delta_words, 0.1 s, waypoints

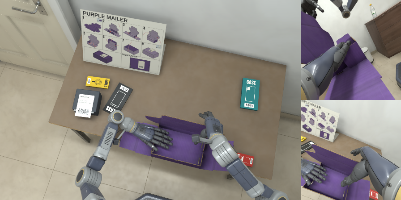R 192 1217 282, -33 94 10, 27 0 96, 96, tips 15 -12 123, 24 106 124, 7 106 125, -10 40 67, -22 39 60. L 7 1489 266, 45 84 -29, -81 52 26, 29, tips 55 -104 74, 26 -143 97, 5 -153 102, -18 -145 98, -40 -123 85. Base. Camera 2279, -1 95 32, 100 1 0

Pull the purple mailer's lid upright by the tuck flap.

R left 1 down 2 away 2 tipaway 0t500500501i500499500m500500500r500500501l501500499 L down 11 near 2 tipleft 1 open 5t503505505i500500500m500500500r500501500l501501501 B500500500
